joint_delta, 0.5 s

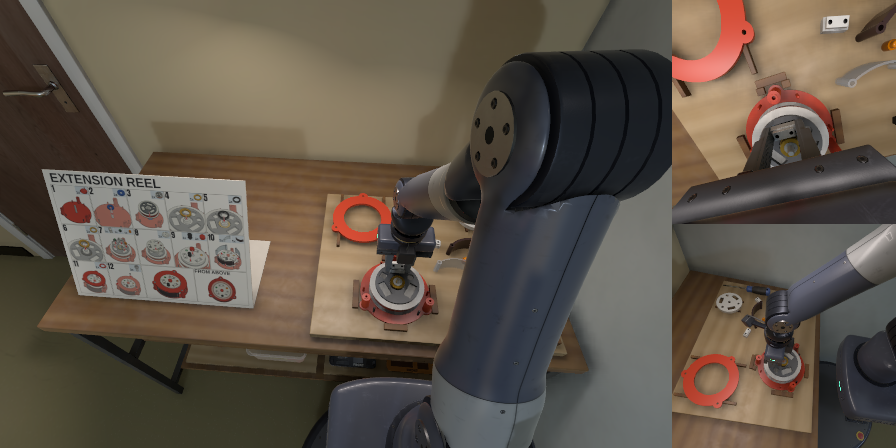R joints -8 30 110 0 41 8, 409 47 881, 0 0 -100, -1 -100 0, 33. Torso joints 491. Base. Camera 16 159 1511, 62 5 -78, 7 -100 0

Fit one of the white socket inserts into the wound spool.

R500511502500487500467 B500500500
